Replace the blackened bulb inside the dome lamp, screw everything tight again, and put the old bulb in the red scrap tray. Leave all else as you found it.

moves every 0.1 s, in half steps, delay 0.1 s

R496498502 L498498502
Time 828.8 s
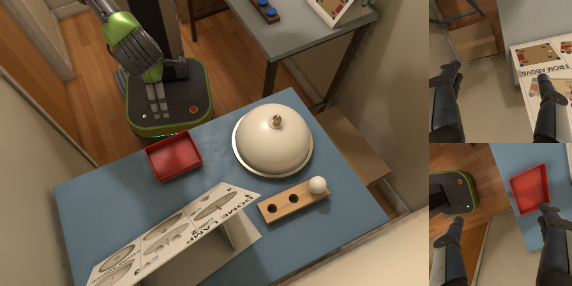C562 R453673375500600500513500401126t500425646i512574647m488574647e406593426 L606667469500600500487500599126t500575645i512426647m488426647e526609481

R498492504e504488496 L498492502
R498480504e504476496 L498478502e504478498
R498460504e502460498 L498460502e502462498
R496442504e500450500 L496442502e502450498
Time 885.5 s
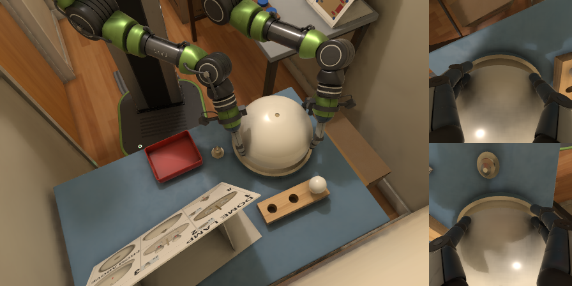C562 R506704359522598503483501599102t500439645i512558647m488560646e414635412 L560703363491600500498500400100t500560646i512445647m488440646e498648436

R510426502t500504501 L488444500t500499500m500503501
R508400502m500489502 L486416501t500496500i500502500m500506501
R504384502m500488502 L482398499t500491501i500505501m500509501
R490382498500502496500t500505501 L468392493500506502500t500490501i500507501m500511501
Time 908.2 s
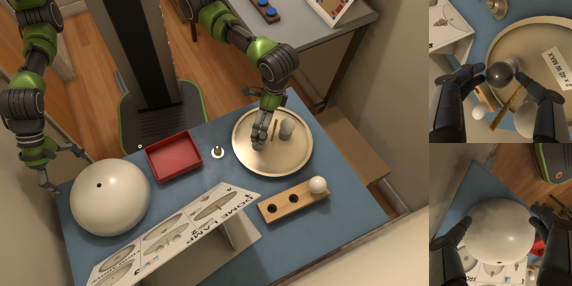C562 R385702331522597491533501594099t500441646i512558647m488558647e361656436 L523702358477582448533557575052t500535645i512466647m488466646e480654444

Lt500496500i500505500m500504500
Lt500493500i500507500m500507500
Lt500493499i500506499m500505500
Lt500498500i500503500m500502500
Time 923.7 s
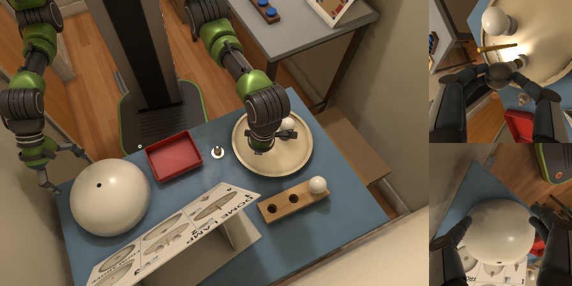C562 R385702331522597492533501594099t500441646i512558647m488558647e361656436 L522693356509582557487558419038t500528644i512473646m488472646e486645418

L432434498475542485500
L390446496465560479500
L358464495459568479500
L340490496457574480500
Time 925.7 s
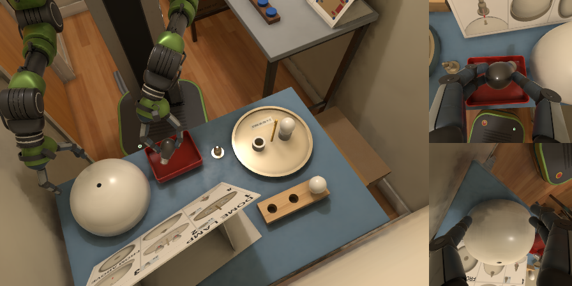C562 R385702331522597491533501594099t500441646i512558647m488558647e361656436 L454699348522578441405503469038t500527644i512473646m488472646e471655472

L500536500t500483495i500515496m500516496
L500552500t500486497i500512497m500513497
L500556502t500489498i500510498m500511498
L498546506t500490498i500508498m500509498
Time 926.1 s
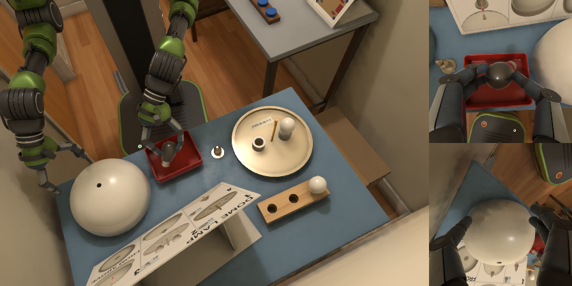C562 R385702331522597492533501594099t500441646i512558647m488558647e361656436 L454704348522578441405504469039t500528645i512473646m488472646e471655472

L496532510t500491498i500507499m500508498
L497522514t500492498i500506499m500507498
L497516514t500492499m500506499
L497514514t500493499i500505499
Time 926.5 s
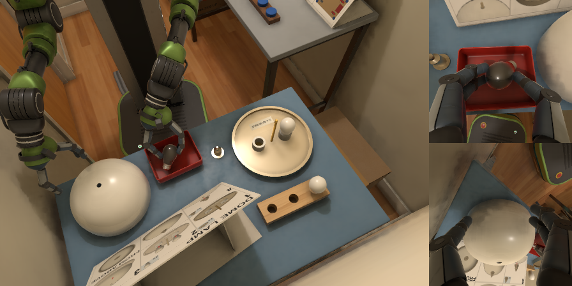C562 R385702331522597491533501594099t500441646i512558647m488558647e361656436 L454710349522578441405503469040t500529645i512473646m488472646e471655472

L498514512
L498516510
L498516510t500494499
L498516510i500504500
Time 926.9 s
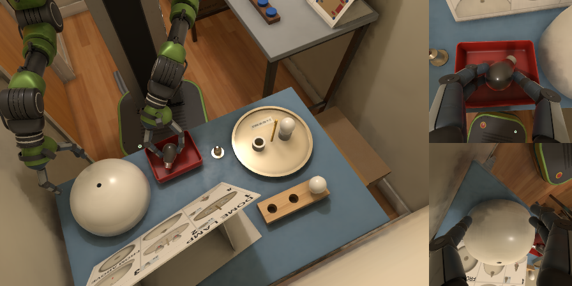C562 R385702331522597492533501594099t500441646i512558647m488558647e361656436 L454712351522578441405503469039t500529645i512473646m488472646e471655473

L498514508
hold
L500506504
hold
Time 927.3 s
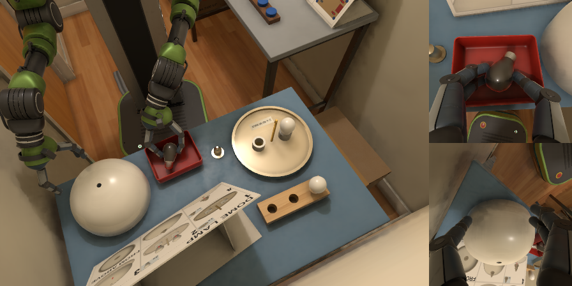C562 R385702331522597491533501594099t500441646i512558647m488558647e361656436 L453714352522578441405503469039t500529645i512473646m488472646e472655474

hold
hold
hold
Lt500497499i500502499m500503499
Lt500499500i500501500m500501500
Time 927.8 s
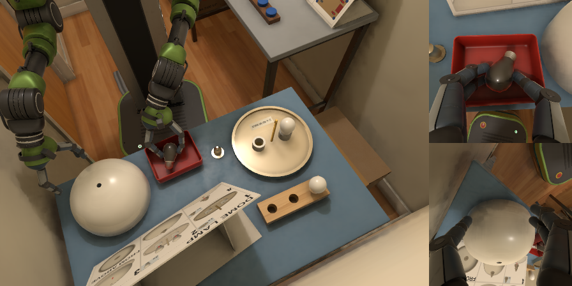C562 R385702331522597492533501594099t500441646i512558647m488558647e361656436 L453714352522578441405503469039t500529645i512473646m488472646e472655474

Lt500502500i500498500m500498500
Lt500503500i500497500m500497500
Lt500504500i500496500m500496500
Lt500505500i500494500m500495500
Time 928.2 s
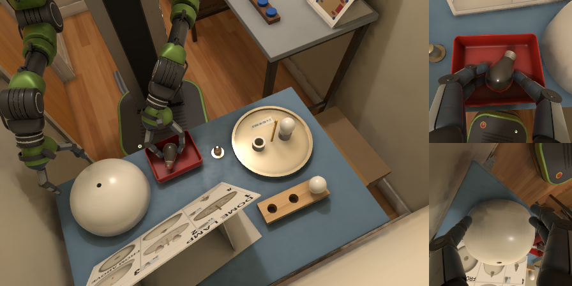C562 R385702331522597492533501594099t500441646i512558647m488558647e361656436 L453714352522578441405503469044t500531645i512471646m488470647e472655474

hold
hold
hold
hold
L498490504
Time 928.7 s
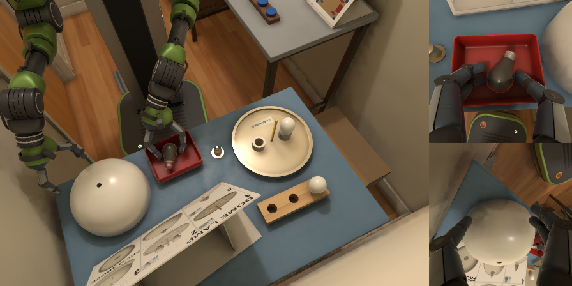C562 R385702331522597492533501594099t500441646i512558647m488558647e361656436 L453714352522578441405503469052t500535645i512466646m488466647e472655474

L496472510
L495444518502502498500
L497412526506504496500
L523396521514512492500
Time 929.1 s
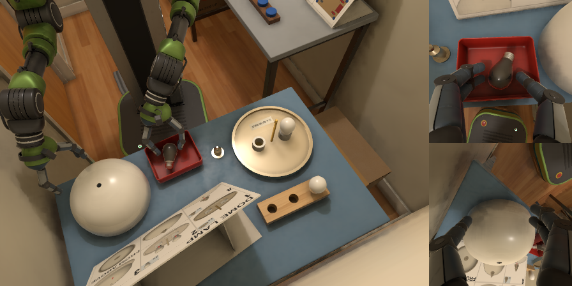C562 R385702331522597492533501594099t500441646i512558647m488558647e361656436 L453709353522578441405504469052t500535645i512466646m488466647e472655475

L568400504522520487500
L613418482527528483500
L643438465529530481500
L656458454529530479500
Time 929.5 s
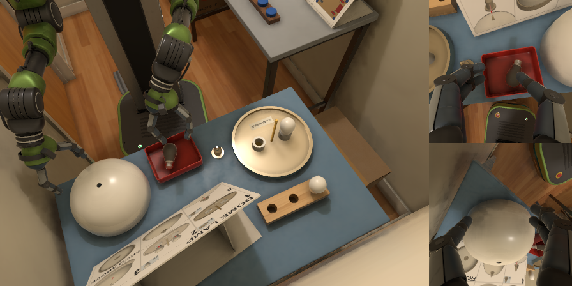C562 R385702331522597491533501594099t500441646i512558647m488558647e361656436 L463695353522582448403513481052t500536645i512466646m488466647e470655474

L662472450527528479500
L664482448527526479500
L664488446525526477500
L664492446525526475500
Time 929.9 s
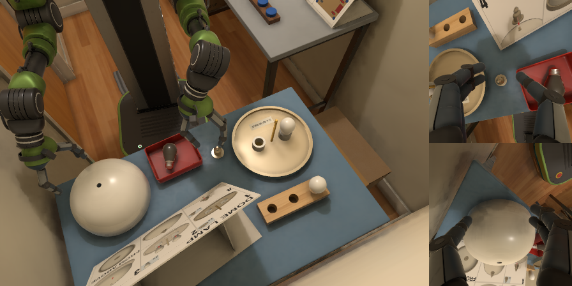C562 R385702330522597492533501594099t500441646i512558647m488558647e361656436 L488691346524587457403526499052t500536645i512466646m488466647e470656455

L664498446523528475500
L664502446523528473500
L662504446523530471500
L660506448523530467500
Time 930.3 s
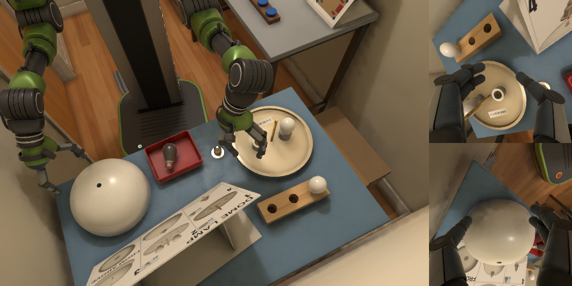C562 R385702331522597491533501594099t500441646i512558647m488558647e361656436 L514691337529588464409537517052t500536645i512466646m488466647e479652435

L660508448521532465500
L652508452519534461500
L641506459517536461500
L609504470513530466500
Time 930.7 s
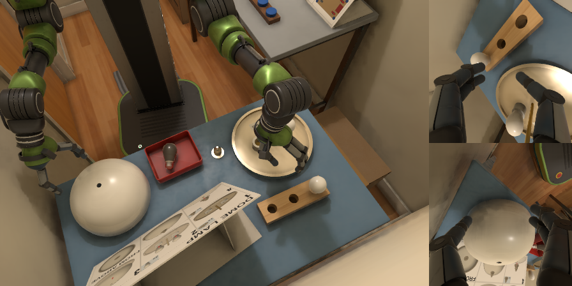C562 R385702331522597491533501594099t500441646i512558647m488558647e361656436 L540693329540586467422550537052t500536645i512466646m488466647e490644419

L565500484
hold
hold
hold
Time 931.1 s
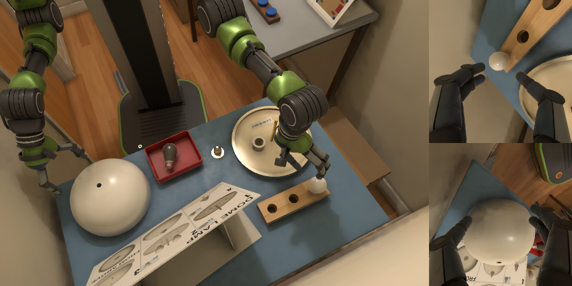C562 R385702331522597491533501594099t500441646i512558647m488558647e361656437 L551693326546582467433557548052t500536645i512466646m488466647e495639412

hold
L512520488
L523540475
L531554471
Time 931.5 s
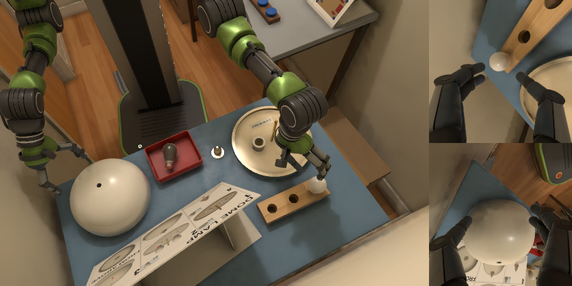C562 R385702331522597491533501594099t500441646i512558647m488558647e361656436 L552694325546582467433557548052t500536645i512466646m488466647e496638412

L531554473
L527546479
L521536485
hold
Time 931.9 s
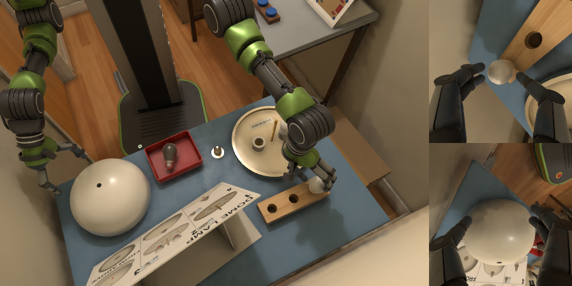C562 R385702330522597491533501594099t500441646i512558647m488558647e361656436 L557703320546582467433557548052t500536645i512466646m488466647e500632405

L504510498
hold
hold
hold
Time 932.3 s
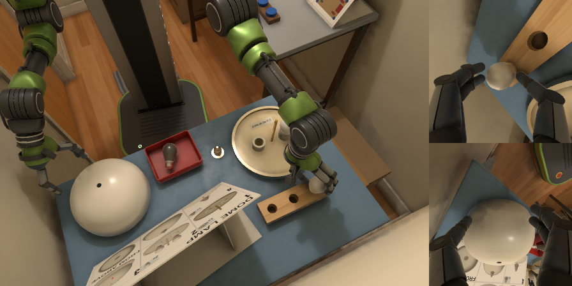C562 R385702331522597491533501594099t500441646i512558647m488558647e361656437 L558705319546582466433557547052t500536645i512466646m488466647e502629403

hold
Lt500492500i500508500m500508500
Lt500497500i500502500m500502500
Lt500488498i500509499m500509499
Lt500501500i500505500m500501500
L500488502t500499500i500501500
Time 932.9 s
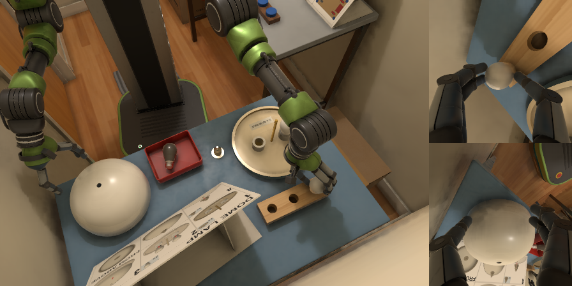C562 R385702331522597492533501594099t500441646i512558647m488558647e361656437 L558705319546582466433557548044t500531645i512470646m488470647e502629403

L500476502t500489497i500508498m500509498
L500456502t500477493i500514496m500517496
L498436502t500471489i500520494m500521493
L498436502t500473490m500520494
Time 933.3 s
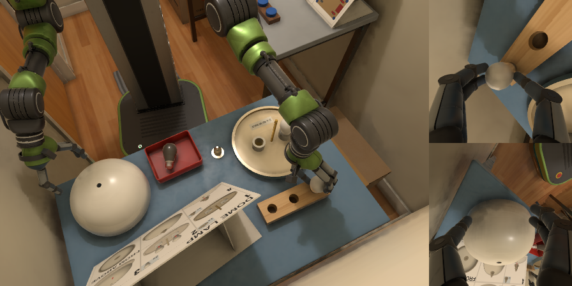C562 R385702331522597492533501594099t500441646i512558647m488558647e361656437 L558703319546582466433557548040t500529645i512472646m488472646e502630403

Li500521494m500521494
hold
hold
Li500521494
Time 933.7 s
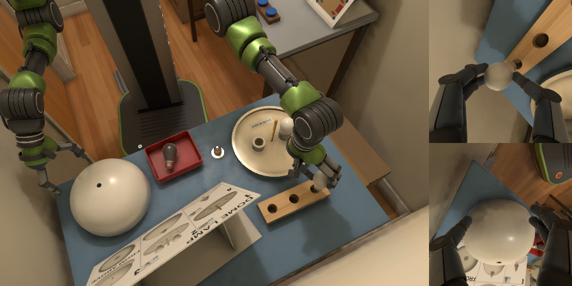C562 R385702331522597491533501594099t500441646i512558647m488558647e361656437 L558695319546582466433557548038t500527644i512473646m488473646e501631405

hold
L498496502
L494484506498494498500
L486466512492484496500
L463452529488466496500
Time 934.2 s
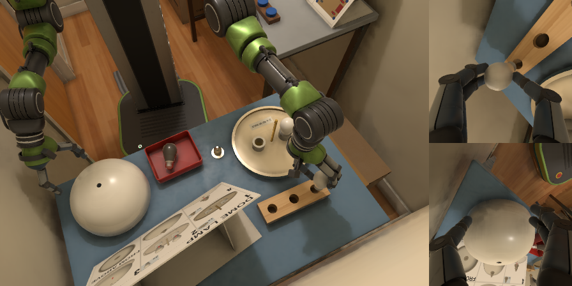C562 R385702331522597491533501594099t500441646i512558647m488558647e361656436 L558695319547582467433557547038t500527644i512473646m488473646e501631405

L426450557486444495500
L395458582490428496500
L376474601496422498500
L372488611504424504500
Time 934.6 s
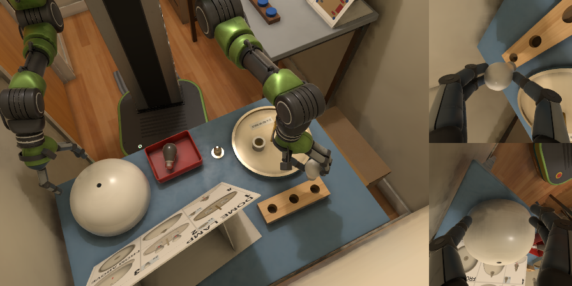C562 R385702331522597492533501594099t500441646i512558647m488558647e361656437 L550687326556579474425561526038t500527644i512473646m488473646e493640413

L376496619508428506500
L388498620508436508500
L402498618508446508500
L425498597506460508500
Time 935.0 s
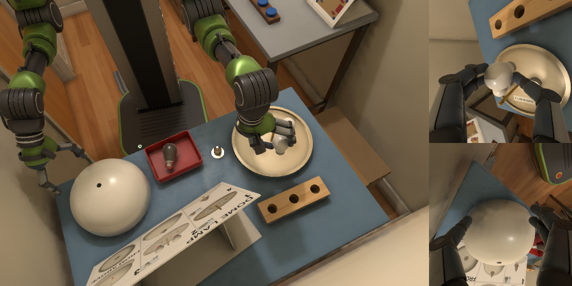C562 R385702331522597492533501594099t500441646i512558647m488558647e361656436 L530686344560580499420560496037t500527644i512473646m488473646e482648425

L454498562
L479498531
hold
hold
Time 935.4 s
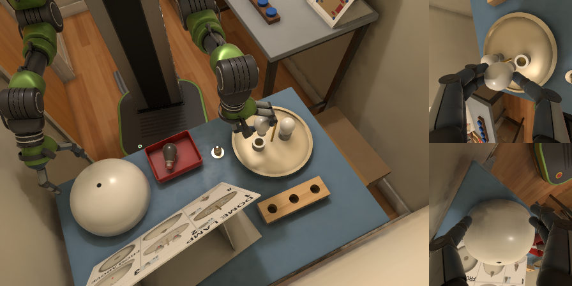C562 R385702331522597491533501594099t500441646i512558647m488558647e361656436 L521686356556582511420557484037t500527644i512473646m488473646e478652433

hold
L500498502500498500500
hold
hold
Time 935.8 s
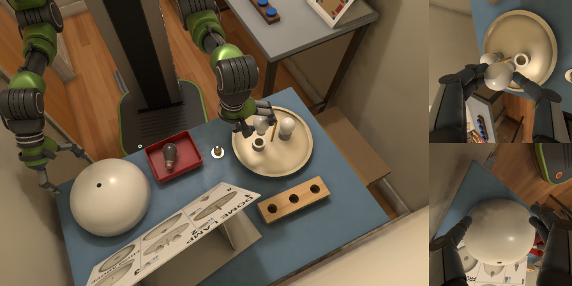C562 R385702330522597492533501594099t500441646i512558647m488558647e361656436 L521686356556582512420557483037t500527644i512473646m488473646e478652433

hold
L500520500500500502500
L500540500498500506500
L500556500498500508500
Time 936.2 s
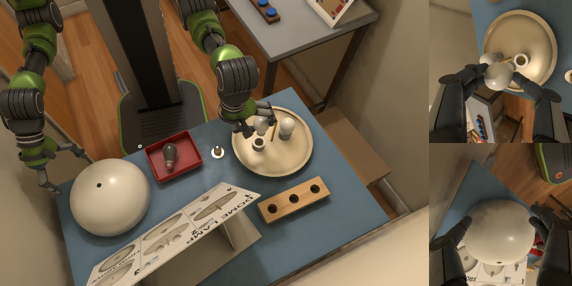C562 R385702331522597492533501594099t500441646i512558647m488558647e361656436 L521687356556582512420557483037t500527644i512473646m488473646e478652433

L500560500496496508500
L500550498496474506500
L500538496498446504500
L502526494498414502500
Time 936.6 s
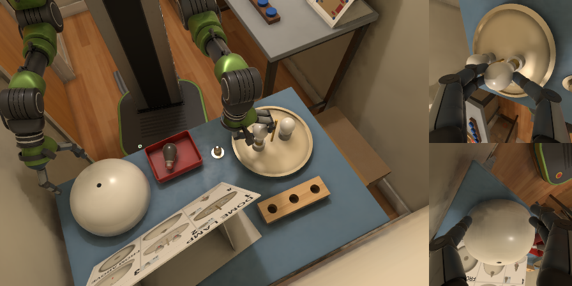C562 R385702331522597491533501594099t500441646i512558647m488558647e361656436 L521696356551585515419553477037t500527644i512473646m488473646e478652433

L504518494498390500500
L506514494498376500500
L506512494498372500500
L506510496498382500500
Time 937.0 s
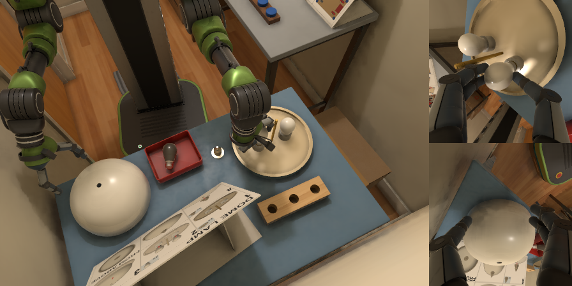C562 R385702330522597492533501594099t500441646i512558647m488558647e361656436 L522700355535585540445553435037t500527644i512473646m488473646e481649427

L506508498500406500500
L500506502500480500500
L494502504500558500500
L490502508500618500500
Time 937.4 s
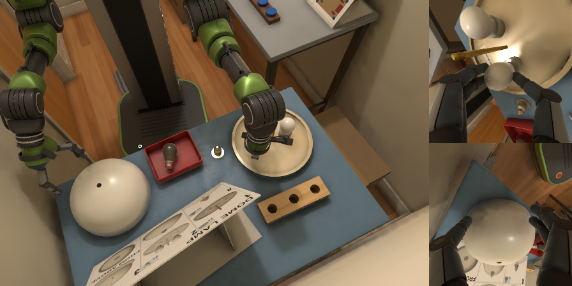C562 R385702330522597492533501594099t500441646i512558647m488558647e361656436 L522701355516585551474553419037t500527644i512473646m488473646e485646421

L490500510500646500500
L490500512500654500500
L495500514500658500500
L497500516500660500500
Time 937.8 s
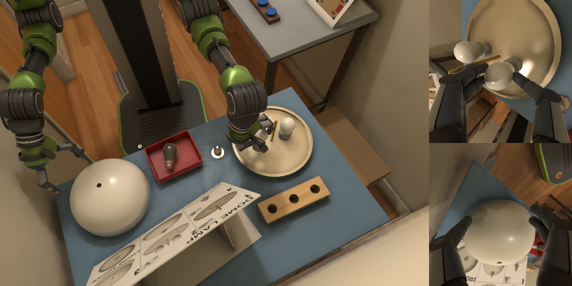C562 R384702331522597492533501594099t500441646i512558647m488558647e361656437 L521701356546585525426553459037t500527644i512473646m488473646e480650429

L499500516502660500500
L503500514502660498500
L505500514502660498500
L508500512500660498500
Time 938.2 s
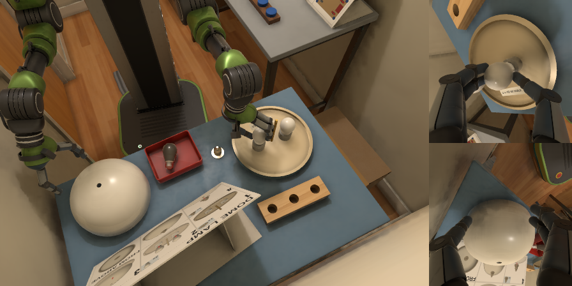C562 R384702331522597492533501594099t500441646i512558647m488558647e361656436 L521702357549585480421553530037t500527644i512473646m488473646e476654441

L510500510500660498500t500475492i500522493m500521493
L512500508500658498500
L512500506500658498500
L512500502500660498500
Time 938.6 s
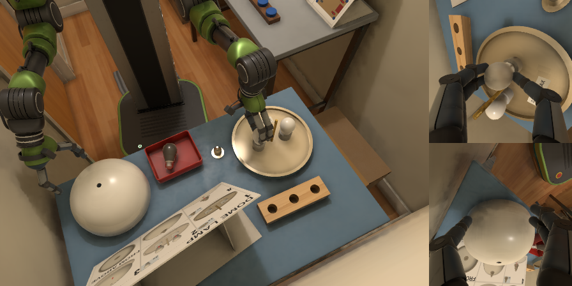C562 R385702331522597491533501594099t500441646i512558647m488558647e361656436 L522702357516585449472553580037t500527644i512473646m488473646e476655447

L512500500500652498500
L508500500500612498500
L504500500500564498500
L502500502
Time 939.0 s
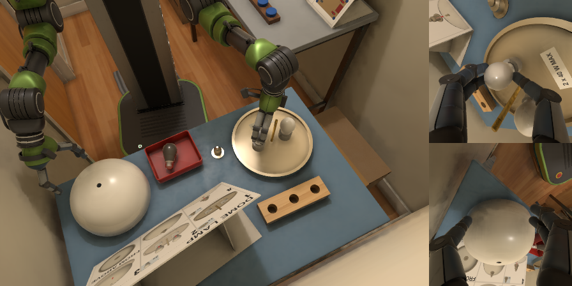C562 R385702331522597492533501594099t500441646i512558647m488558647e361656436 L523702357477585452534553578037t500527644i512473646m488473646e481654442

hold
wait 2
Lt500481494i500517495m500516495
Lt500494499i500506499m500506499
Lt500501500i500499500m500499500
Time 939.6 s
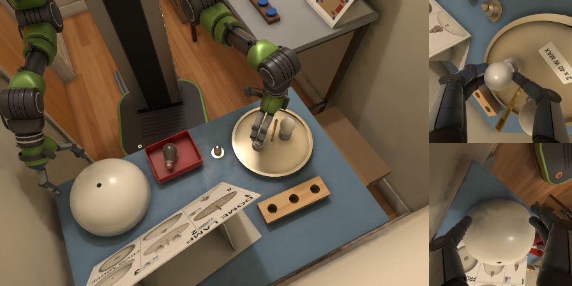C562 R385702331522597491533501594099t500441646i512558647m488558647e361656436 L523702357475585454540552575038t500527644i512472646m488472646e482653441

L498500502498492500500t500502500i500498500m500498500
L496498502496456500500t500503500i500497500m500497500
L492496502494416500500t500504500i500497500m500497500
L488494504494384500500t500506501i500496500m500496500
L486494505494368500500t500506501
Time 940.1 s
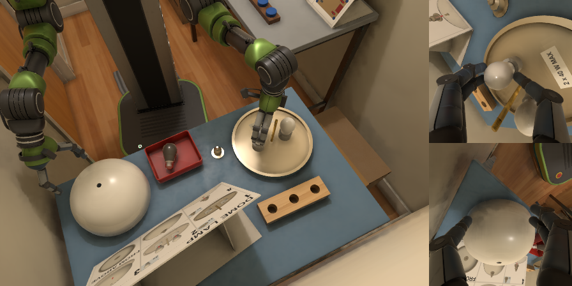C562 R385702331522597492533501594099t500441646i512558647m488558647e361656436 L523702357484584449525554581045t500531644i512469646m488469646e480654443

L486494503494362500500t500504501
L488494500494360498500t500501500
L490496498496358498500m500499500
L490498498498358498500
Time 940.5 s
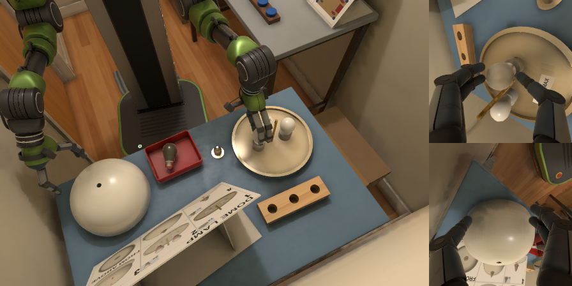C562 R385702331522597491533501594099t500441646i512558647m488558647e361656436 L522701357524583449466556575053t500536645i512466646m488466646e475655448

L492498496498358500500
L494498494498358500500
L496498492498358500500
L496498492500358502500
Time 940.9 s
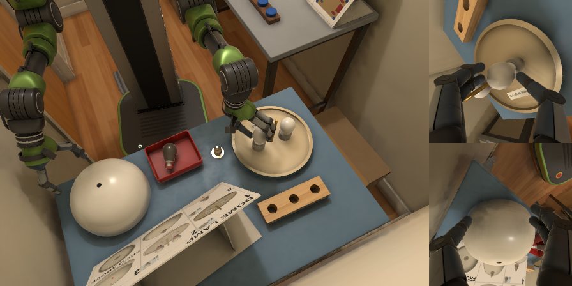C562 R385702331522597491533501594099t500441646i512558647m488558647e361656436 L521701356554582480424558529053t500536645i512466646m488466646e475654443

L498498492500358502500
L500498492500358502500
L502498492498358500500
L506498492498360500500
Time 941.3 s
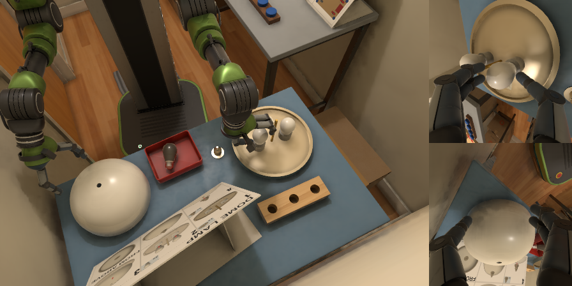C562 R385702331522597491533501594099t500441646i512558647m488558647e361656436 L521701356552582524425557467053t500536645i512466646m488466646e479651431

L508498494498360500500
L508498496498366500500
L504498498500402500500
L502498498500444500500
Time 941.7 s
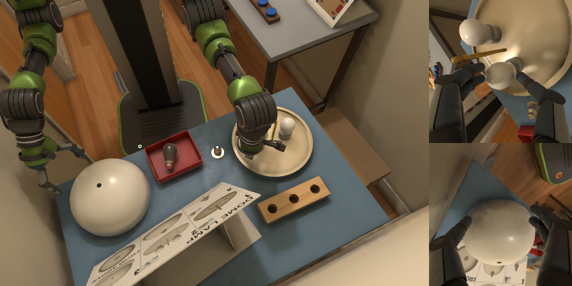C562 R385702331522597491533501594099t500441646i512558647m488558647e361656436 L522701355522582553469557424053t500536645i512466646m488466646e484646420

hold
hold
L498498502
hold
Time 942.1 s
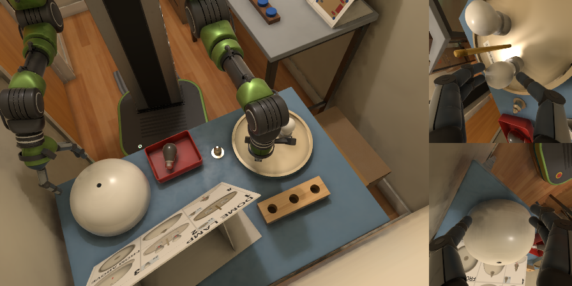C562 R385702331522597491533501594099t500441646i512558647m488558647e361656436 L522701355508582557488558419053t500536645i512466646m488466646e487644418

Lt500496500i500504500m500504500
Lt500489500i500511500m500511500
L498498504t500493499i500505499m500505499
Lt500498500i500502500m500502500
Lt500493499i500506499m500505499
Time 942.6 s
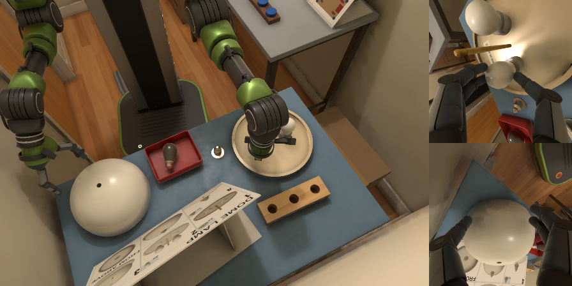C562 R385702331522597492533501594099t500441646i512558647m488558647e361656436 L522701355508582557488558419042t500530645i512471647m488471647e487644418

Lt500482495i500514497m500513497
Lt500472490i500521494m500521494
Lt500472490i500521494
L498498502500508500500t500472490i500522494m500520494
L494498504500548500500i500522493
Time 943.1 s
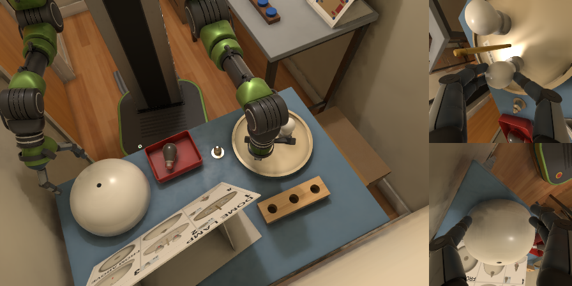C562 R385702330522597492533501594099t500441646i512558647m488558647e361656436 L522701355508582557488557419039t500529644i512472646m488473646e486645418

L490498506500594500500m500520494
L488500508500632500500
L488500512500650500500
L491500514500656500500
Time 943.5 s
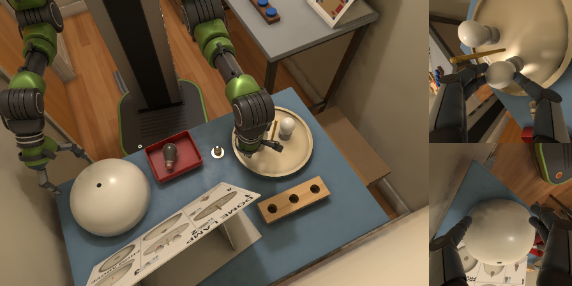C562 R385702330522597492533501594099t500441646i512558647m488558647e361656437 L521701355534582546451557434039t500529644i512473646m488473646e483647422

L493500514502658498500
L495500516502658498500
L497500516502658498500
L501500516502658500500
